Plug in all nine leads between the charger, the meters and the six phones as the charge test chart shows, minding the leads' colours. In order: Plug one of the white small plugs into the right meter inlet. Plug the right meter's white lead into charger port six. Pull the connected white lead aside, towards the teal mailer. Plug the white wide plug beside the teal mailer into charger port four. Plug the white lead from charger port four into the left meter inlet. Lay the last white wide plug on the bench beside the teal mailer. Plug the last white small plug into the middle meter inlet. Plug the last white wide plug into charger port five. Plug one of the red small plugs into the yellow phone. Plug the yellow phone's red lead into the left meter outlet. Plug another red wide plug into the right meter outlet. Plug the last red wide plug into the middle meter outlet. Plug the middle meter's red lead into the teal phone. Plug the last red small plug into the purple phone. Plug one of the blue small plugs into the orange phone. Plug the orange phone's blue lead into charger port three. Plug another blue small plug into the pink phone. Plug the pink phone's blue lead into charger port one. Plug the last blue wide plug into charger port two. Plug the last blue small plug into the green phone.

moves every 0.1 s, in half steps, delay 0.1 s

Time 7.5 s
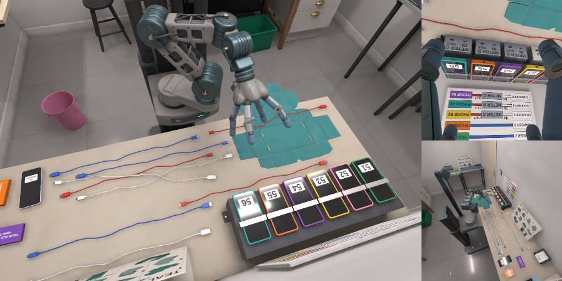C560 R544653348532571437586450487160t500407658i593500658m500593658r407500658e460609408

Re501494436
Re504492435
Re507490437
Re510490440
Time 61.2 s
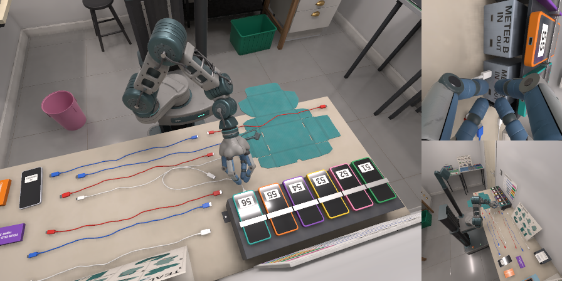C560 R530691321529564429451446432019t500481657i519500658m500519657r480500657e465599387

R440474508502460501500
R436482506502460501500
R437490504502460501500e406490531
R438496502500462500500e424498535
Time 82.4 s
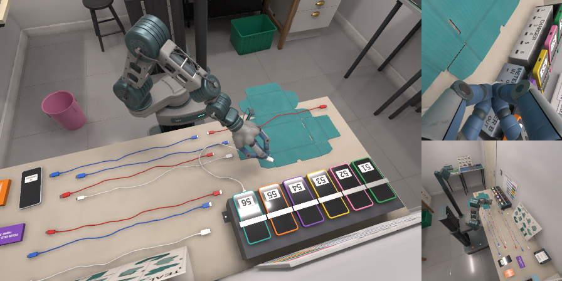C560 R560689344567565463506446416000t500492658i510500658m500509658r490500658e467602386

R598512518500524500500e604528503
R589514514498530499500
R575518511498534499500
R561516508498534499500
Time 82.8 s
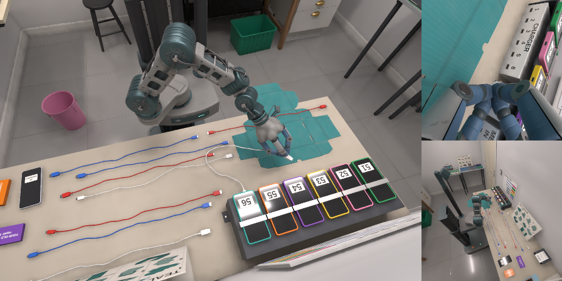C560 R580692347559565452490446416000t500492658i510500658m500508658r490500658e488609388

R553518502497536501500
R548518498497536501500
R543518495498534499500
R537518489500534500500
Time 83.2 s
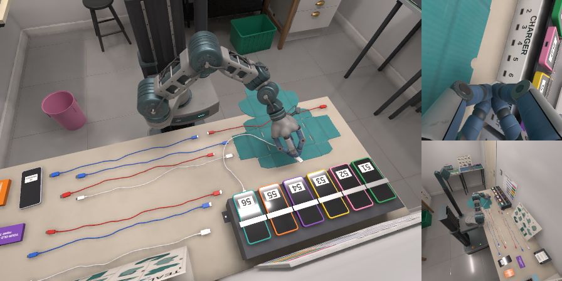C560 R591695347545565438470446421000t500492658i510500658m500508658r490500658e506618392

R532518485500534500500
R527518482498534499500t500528480i460500467m500461467r540500467
R520518479498532499500t500523485i467500476m500468476r534500475
R514514480498526499500t500518489i474500483m500475483r526500483
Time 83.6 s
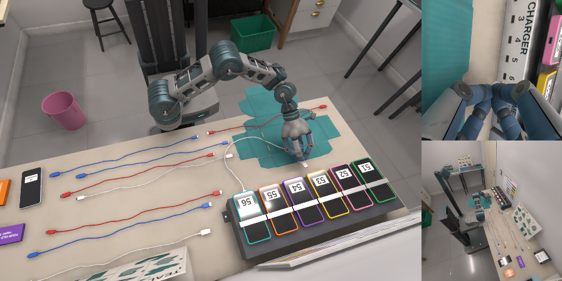C560 R597699344529565429452446431000t500492658i510500658m500508658r490500658e521627394

R510510485500518500500t500516491i477500486m500478486r523500486
R504506493500510500500
hold
R500500500t500519489i472500482m500473482r528500482
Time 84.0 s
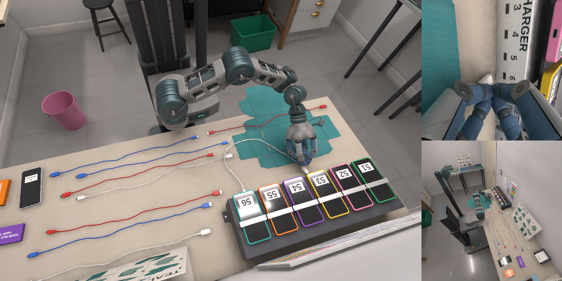C560 R598701341521565427444446437000t500491658i510500659m500509658r490500659e527630394

Rt500522486i469500478m500469478r532500478
Rt500524484i465500474m500466474r535500474
R498494499500496500500t500521486i469500477m500469477r532500477
R495484497500490500500t500509493i484500488m500485489r516500488
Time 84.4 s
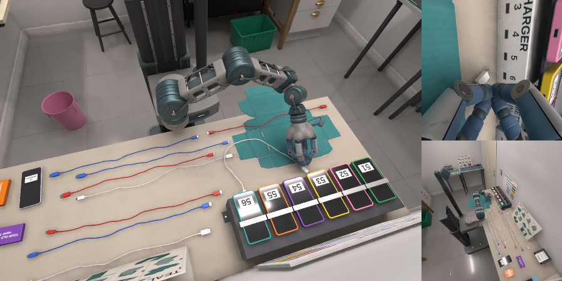C560 R598701341521565427445446437000t500492658i510500658m500509658r490500659e526630394

R491476495500482500500t500494498i502500497m500504497r497500497
R488474494500474500500t500488499i510500499m500511499r490500499
R487476491500470500500
R483478489500468500500t500493501r493500501
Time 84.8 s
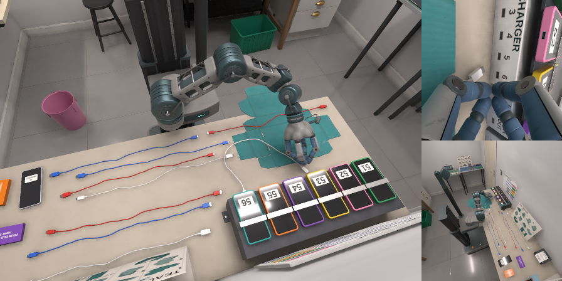C560 R596696340533564431456446428016t500482656i517500657m500517657r483500657e516623391

R481480488500466500500t500498501
R479482487500468500500
R479490487502474501500r501500500
R482502491502480501500r501500500
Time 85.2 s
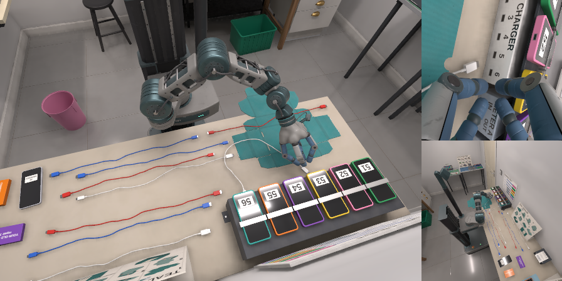C560 R593692338547564440473445421021t500480657i520500657m500520657r480500658e503616386

R486506493500486500500i499500500
hold
hold
hold
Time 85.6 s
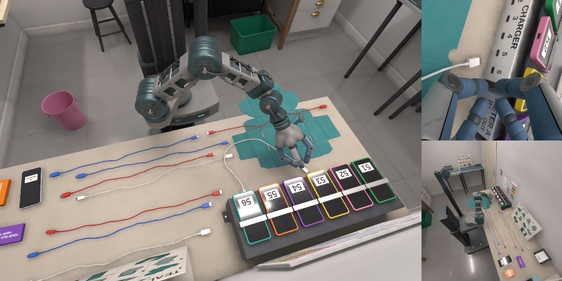C560 R591693337551564443478445419021t500480657i519500657m500520657r481500658e500615385

hold
R511514505501502498500t500504500i497500500m500497500r503500500
R523530512501504498500t500506497i490500496m500491496r510500495
R530540515500504500500t500503500i498500500m500497500r502500500
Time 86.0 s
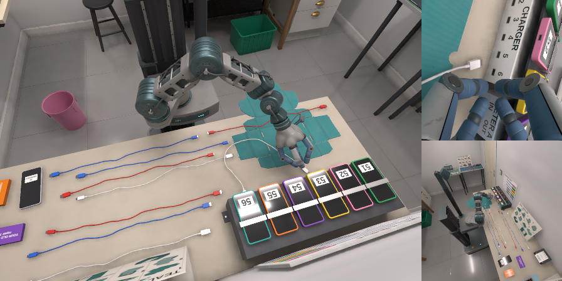C560 R593696338551564442476446419015t500483657i516500657m500517657r484500657e503617385

R529542514500504500500t500507497i489500495m500490495r511500495e538538510
R522540509t500499502i503500502m500502502r497500502
R514532503500502500500t500504498i492500497m500493497r507500497
R507522499t500497502i505500503m500504503r495500503
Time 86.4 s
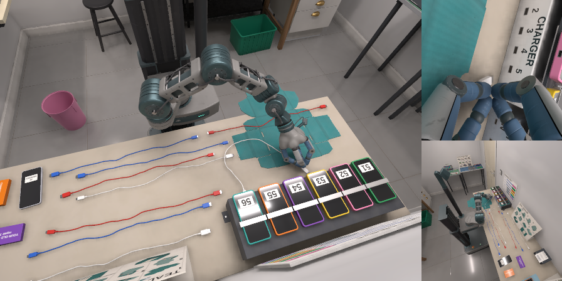C560 R598704340549564441475446420008t500486656i512500656m500513655r488500656e509623387

R503514499i504500502m500503502r496500502
R500510500
hold
hold
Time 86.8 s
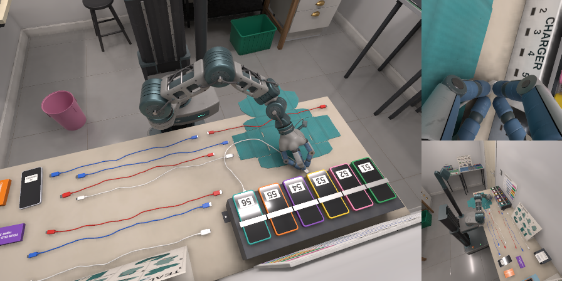C560 R598706340549564441475446420013t500484658i516500657m500516657r484500657e511625387

R500500500t500506500i495500500m500495500r505500500
hold
Rt500506500i495500500m500495500r505500500
Rt500506500i495500500m500495500r505500500
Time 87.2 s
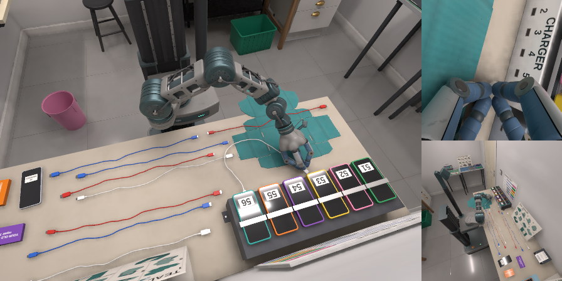C560 R599706340549564441475446420005t500489658i513500658m500512658r488500658e511625387

Ri494500500m500494500r506500500
Rt500505499i493500499m500494499r506500499
Rt500513493i482500490m500483490r517500490
Rt500521487i471500480m500472481r528500481
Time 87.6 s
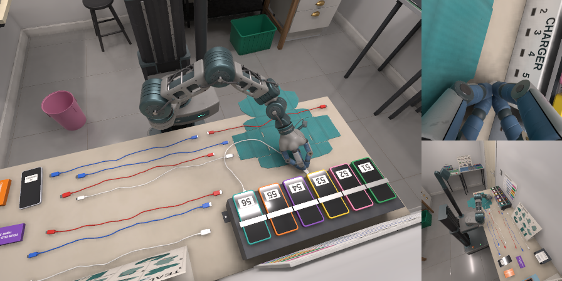C560 R599706340549564441475446420001t500491659i511500660m500511659r490500659e511625387

Rt500518490i475500484m500476485r523500485
hold
hold
hold
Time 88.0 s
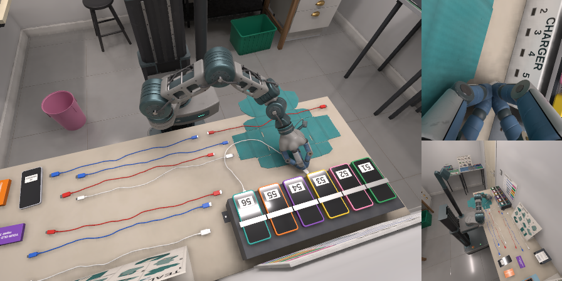C560 R599706340549564441475446420000t500492659i510500659m500510658r491500658e511625387

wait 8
Rt500515491i479500487m500480487r520500487
Rt500506495i489500493m500490493r510500493
Rt500496498i502500497m500502498r498500498
Rt500492499i506500499m500506500r493500500
Rm500506500
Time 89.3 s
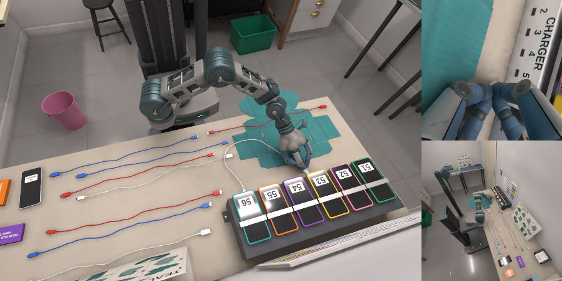C560 R599706340549564441475446420003t500490657i512500658m500512657r489500657e511625387

Rm500504500
Rr498500500
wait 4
R501500498
hold
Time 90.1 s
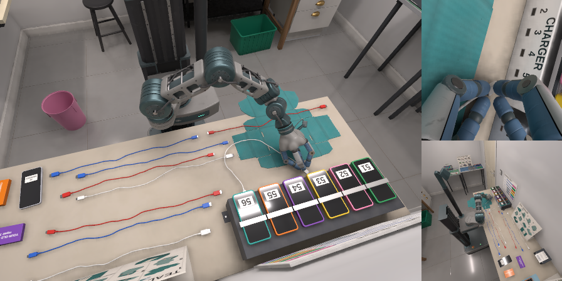C560 R599706340549564441475446420014t500484658i516500658m500516657r484500658e511625387

R501500498
Rt500505500i494500500m500495500r505500500
hold
Rt500505500i494500500m500495500r505500500
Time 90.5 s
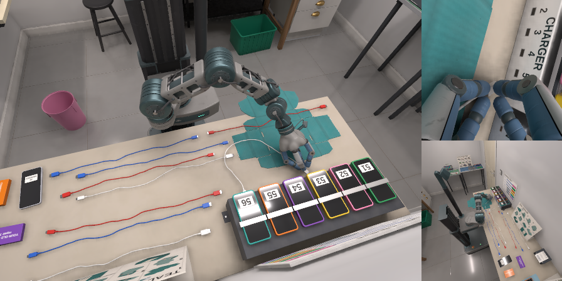C560 R599706339549564441475446420010t500486658i514500658m500515657r485500658e511625387

Rt500506500i494500500m500495500r506500500
Rt500506500i493500500m500495500r506500500
Rt500506499m500494499r506500499
Rt500508496i488500494m500490495r510500495
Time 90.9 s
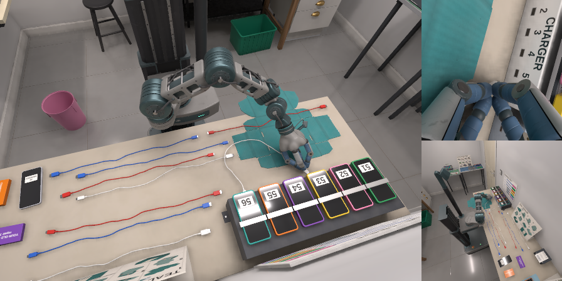C560 R599706339549564441475446420003t500490659i511500660m500512659r489500659e511625387

Rt500516491i476500485m500478487r522500487
Rt500518490i473500483m500475485r525500485
Rt500515492i476500486m500478488r521500488
Rt500516491i476500485m500478487r522500487
Ri475500484m500477486r523500485
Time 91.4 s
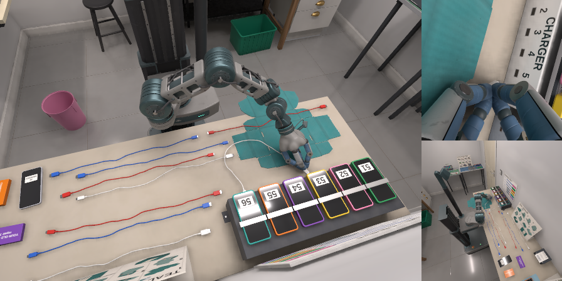C560 R599706339549564441475446420000t500491659i510500660m500510659r491500659e511625387

Rt500517490
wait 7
Rt500514491i477500486m500479487r521500487
Rt500506495i489500492m500490493r510500493
Rt500496498i502500496m500502497r497500497
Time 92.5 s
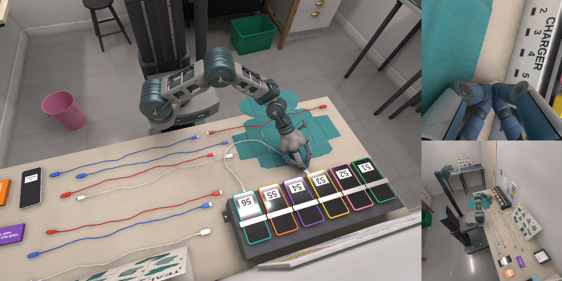C560 R599706339549564441475446420000t500491658i510500660m500510659r491500659e511625387

Rt500493499i506500498m500506499r492500499
Rr493500500
Ri504500500
hold
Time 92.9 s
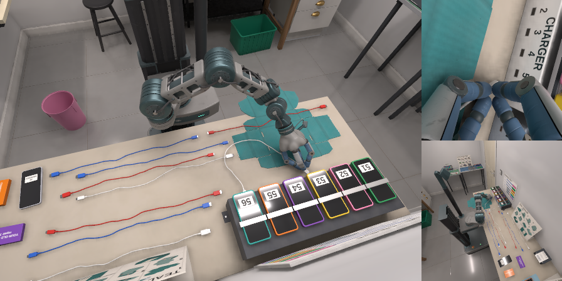C560 R599707339549564441475446420012t500485657i515500657m500515657r485500657e511625387

Ri501500500
hold
hold
R501500498
R502500496
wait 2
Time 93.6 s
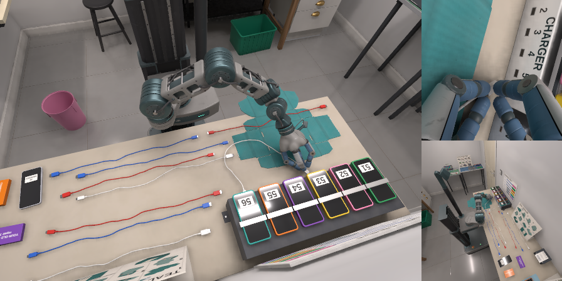C560 R599707339549564441475446420013t500484657i516500657m500516658r484500658e511625386

Rt500504500i495500500m500495500r505500500
hold
Rt500504500i495500500m500495500r505500500
Rt500504500i495500500m500495500r506500500
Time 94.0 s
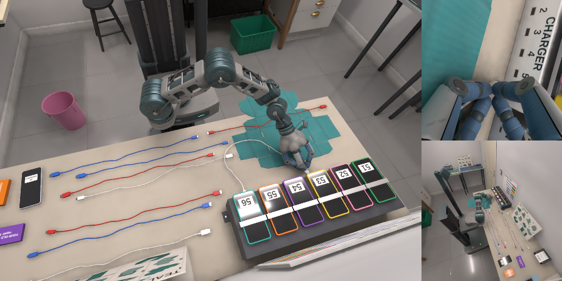C560 R599707339549564441475446420006t500487657i513500658m500512658r487500658e511625386

Rt500505500i495500500m500494500r506500500
Rt500505500i494500499m500493499r507500499
Ri495500498m500496498r504500498
Rt500510494i483500490m500483490r517500490
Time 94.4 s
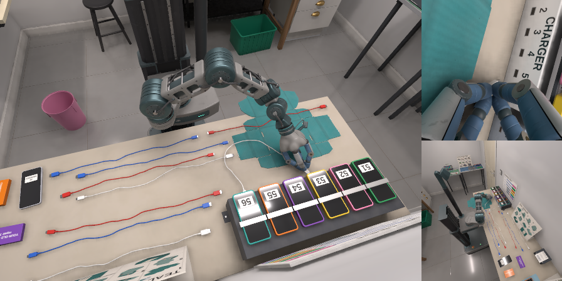C560 R599706339549564441475446420002t500490659i512500659m500511660r489500659e511625386

Rt500516490i474500484m500474484r526500484
Ri475500485
hold
hold
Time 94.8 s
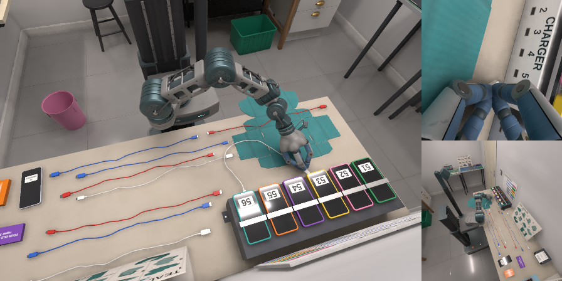C560 R599706339549564441475446420000t500491658i510500658m500510659r491500659e511625386

Rt500516491i475500485m500474484r525500484
Ri474500483m500474483r526500483
Rt500517490m500473482r527500482
Ri473500483
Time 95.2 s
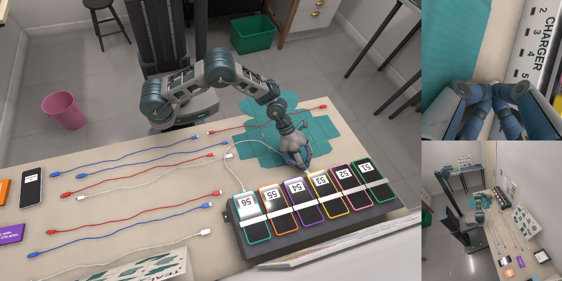C560 R599706339549564441475446420000t500491658i510500658m500510659r491500659e511625386

Rt500515491i477500485m500476485r524500485
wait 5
Rt500513493i479500488m500479487r521500487
Rt500504496i491500493m500491493r509500493
Rt500494499i505500498m500505498r495500498
Rt500490500i509500499m500509499r490500499
Ri508500500
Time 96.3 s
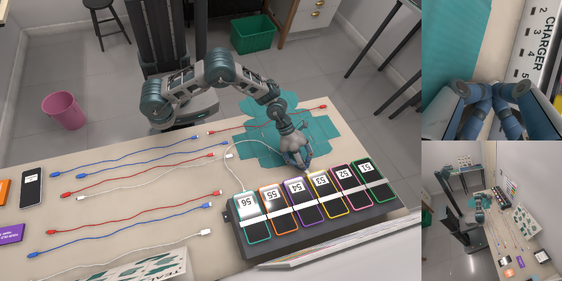C560 R599707339549564441475446420005t500488657i512500657m500512657r489500657e511625386

Rm500506500
hold
hold
Rt500498500
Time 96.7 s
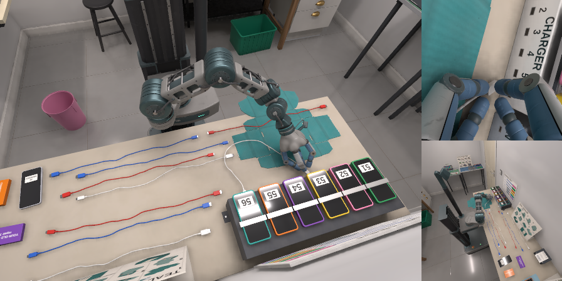C560 R599706339549564441475446420019t500481657i519500658m500520657r481500657e511625386

Rr498500500
R500500500
Rt500498501r497500501
R500496500
R500490500t500498501
R498482499r499500501
R495474502t500501500r501500500
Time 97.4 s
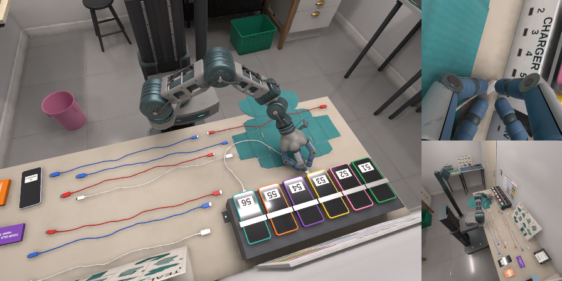C560 R599704339549564441475446420021t500479658i519500658m500520657r479500658e510624386

R487470503
R483466503
R483472503
hold
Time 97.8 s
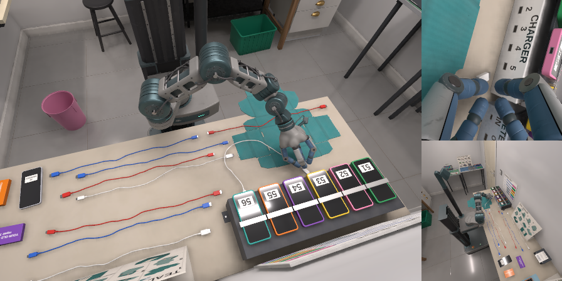C560 R596698340549564441475446420020t500480658i519500658m500520657r480500658e506620387

hold
hold
hold
R507506499500508500500
